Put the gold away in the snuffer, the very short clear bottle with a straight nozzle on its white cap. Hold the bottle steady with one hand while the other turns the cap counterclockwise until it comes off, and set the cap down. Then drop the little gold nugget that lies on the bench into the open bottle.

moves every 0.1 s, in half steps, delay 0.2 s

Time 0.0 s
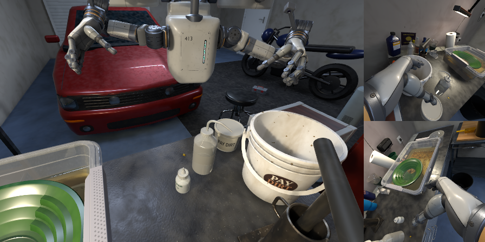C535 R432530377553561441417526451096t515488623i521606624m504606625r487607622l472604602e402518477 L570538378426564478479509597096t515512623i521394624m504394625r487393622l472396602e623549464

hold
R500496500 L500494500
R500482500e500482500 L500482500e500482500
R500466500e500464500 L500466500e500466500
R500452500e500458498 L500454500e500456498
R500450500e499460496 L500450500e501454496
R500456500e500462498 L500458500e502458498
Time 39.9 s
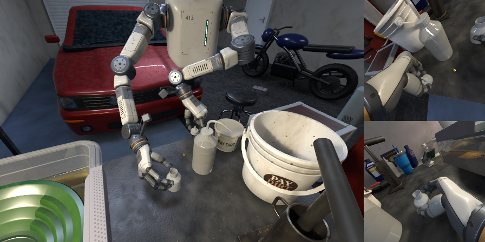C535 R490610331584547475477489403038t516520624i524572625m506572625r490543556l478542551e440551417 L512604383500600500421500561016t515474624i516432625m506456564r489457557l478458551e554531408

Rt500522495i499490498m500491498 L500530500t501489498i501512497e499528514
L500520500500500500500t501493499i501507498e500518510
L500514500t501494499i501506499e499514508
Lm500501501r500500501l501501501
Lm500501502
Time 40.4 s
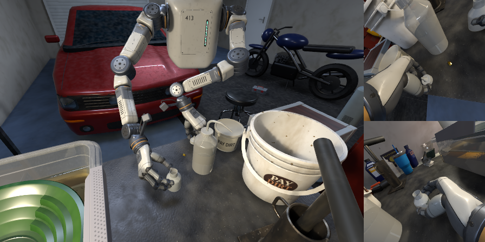C535 R490610331584547474477489403038t516520624i524572625m506573625r490543556l478542551e440551417 L512614383500600500421500562016t515475624i515432625m506455563r490457556l478458551e553541413

hold
hold
Rt500511498i499495499m500495499 Lt500497499i500503499
Rt500501500i500499500m500499500 L500502500t500501500i500501500m500500499e503508506
Rt500498500i500502500m500502500 Lt500502500i500498500e503510506
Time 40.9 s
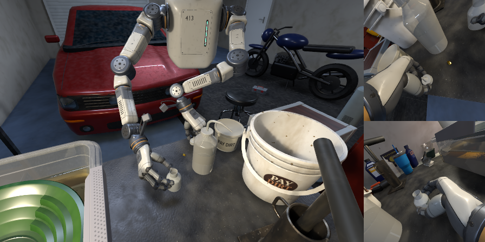C535 R490610331584547475477489403038t516520624i524572626m506573626r490543556l478542551e440551417 L512616383500600500422500562016t516475625i516431626m506456565r490457557l479459552e553542414

Rt500496500i500504500m500504500 L502502500t500504500i500496500
Rt500491500i500511500m500510500r500499502l500499501 Lt500510500i500489500m500500502r500501502l500501502
Rt499486499i499516499m500515499r500500504l501498505 Lm500501506r500502504l501502503
Rt499491500i499511500m500510500r500498506l500498503 Lt500506500i500494500m500500506r500500504l500501505
Ri499504500r500499503l501498505 Lm500500506r500500504
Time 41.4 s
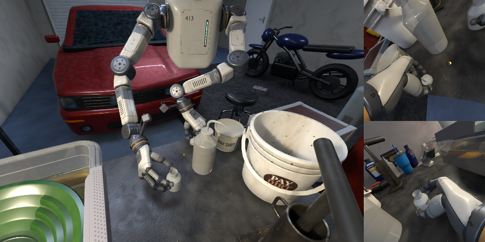C535 R489610331584547475477489403052t516513625i525580626m506580626r490542557l478542551e440551417 L512616383500600500422500562027t515482625i515424626m506456565r490458558l478460553e553543414

Rr500497504l500500503 Lm500500505r500499503l500500503
Rt500501500i500499500m500499500r500498503 Lr500500502l501501502
Rr500499503l500500502 Lt500499500i500501500r500500502l500500502
Rr500500502 Lm500500501l500500502
Lr500501501
Rr500501501l501500501 Lr500501501
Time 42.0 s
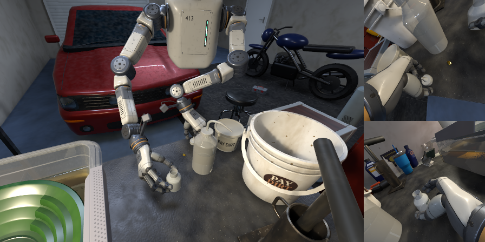C535 R490610331584547475477489403066t515507624i524587626m506587626r490540564l478540558e440551417 L512616383500600500422500562032t515486625i515421626m506456574r490458564l478461559e553543414

L500496500e505508505
L500488500r500501501e507510507
R498498500r500500501 L500478500e511506504
R496494501 L500466500500502500500e512498498
R490486502 L500448500
R486476503 L506428499498502502500e524462477
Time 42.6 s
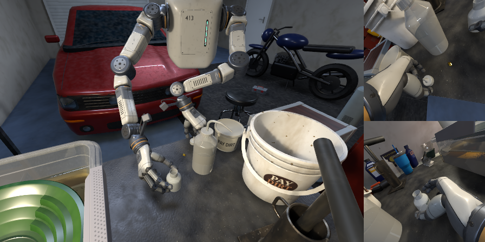C535 R490610331584547475477489403065t515507624i524587626m506587626r490540566l479540559e440551417 L512614383500600500421500562031t515485625i515421626m506456574r490460566l478461560e555545415

R483462505 L517414495499506508500e544434465
R483446505 L533406490501510514500e568410463
R487440505 L550418487502516520500e594412478
R490436502 L566434484502520524500
R494446503 L577448486501522526500
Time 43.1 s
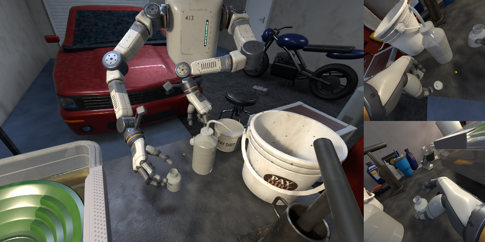C535 R486601332584547474477489403065t515507624i524587626m506587626r490540566l479540559e431546419 L516593382494600499425496566031t515485625i515421626m506456574r490460566l478461560e565531408

R498462502 L581454489497524529500
R500478500 L582454495493524526500
R500490500 L582448505486524523500
L582442513482524522500e613482613
L583438521477522519500
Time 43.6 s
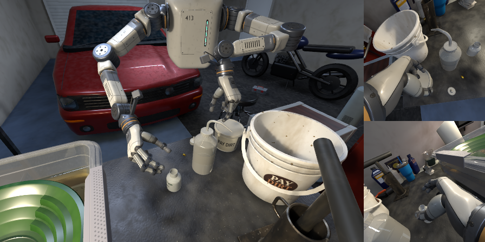C535 R484589332584547474477489403065t515507624i524587626m506587626r490540566l479540559e423540422 L535577379470595501444482581031t515485625i515421626m506456574r490460566l478461560e600518418

L582438525474518515500
L574440527474516515500
L559448524478514512500
L542464517483510507500
L524480508491504504500
